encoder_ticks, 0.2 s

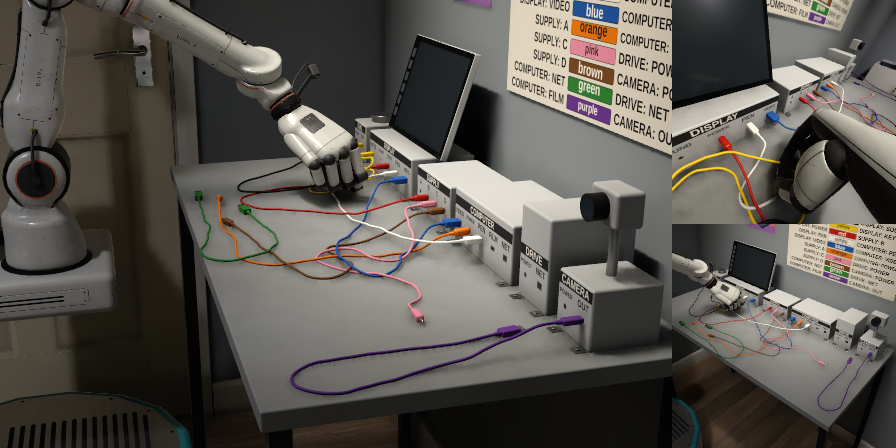R joints 0 3 119 -57 38 97, 647 -65 808, 32 18 -93, 44 -90 -2, 0, tips 25 57 154, 27 74 156, 9 62 91, -14 58 81, -31 59 74. Torso joints 289. Base. Camera 189 -1816 1327, 23 92 -31, 97 -24 -1
2048,2084,3400,1397,2480,3153,0,25,57,154,27,74,156,9,62,91,-14,58,81,-31,59,74,289,0,0,2048

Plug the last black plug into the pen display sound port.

2068,2042,3442,1440,2433,3087,0,25,62,152,28,69,154,9,64,89,-15,60,80,-30,59,73,289,0,0,2048
